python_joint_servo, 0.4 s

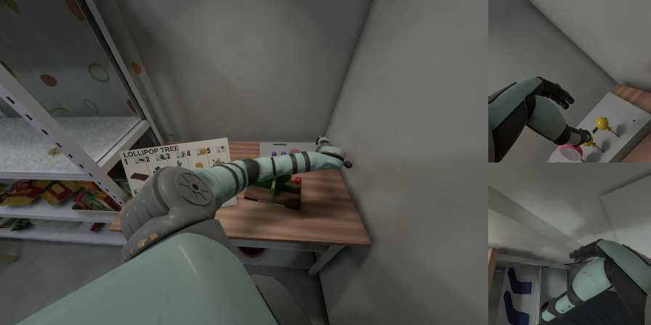R joints -56 35 -8 133 63 -24 78, 168 -225 56, 44 86 -28, 55 -50 -67, 81, tips 13 -10 103, 18 89 104, 3 90 105. L joints 45 35 -34 75 13 -93 107, 645 361 155, 35 36 -86, -62 -60 -50, 48, tips 13 -9 105, 17 -69 105, 4 -69 106. Torso joints 306. Base. Head 56 42. Camera 71 69 639, 37 61 -70, 83 -56 -5
right.servo_j([-0.984, 0.602, -0.141, 2.326, 1.099, -0.416, 1.363])
right.gripper.move(0.081)
right.move_thumb(0.013, -0.010, 0.103)
right.move_index(0.018, 0.089, 0.104)
right.move_middle(0.003, 0.090, 0.105)
left.servo_j([0.778, 0.616, -0.588, 1.314, 0.218, -1.624, 1.859])
left.gripper.move(0.048)
left.move_thumb(0.013, -0.009, 0.105)
left.move_index(0.017, -0.069, 0.105)
left.move_middle(0.004, -0.069, 0.106)
torso.move(0.306)
base.move(0.000, 0.000, 0.000)
head.move(0.976, 0.735)

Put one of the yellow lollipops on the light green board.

right.servo_j([-0.983, 0.603, -0.143, 2.323, 1.100, -0.414, 1.360])
left.servo_j([0.882, 0.511, -0.662, 0.906, 0.063, -1.432, 1.983])
left.move_thumb(0.012, -0.009, 0.105)
torso.move(0.307)
head.move(0.975, 0.735)
